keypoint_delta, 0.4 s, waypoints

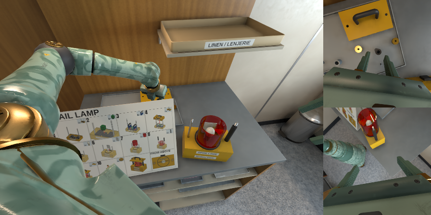R 427 327 253, -47 87 18, 36 0 93, 110. L -24 502 541, 12 94 31, 93 0 -36, 40. Base. Head 39 46. Camera 616, 0 72 69, 100 0 0

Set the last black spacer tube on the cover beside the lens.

R500500500 L506548515501500502501499502 B500500500 E499500
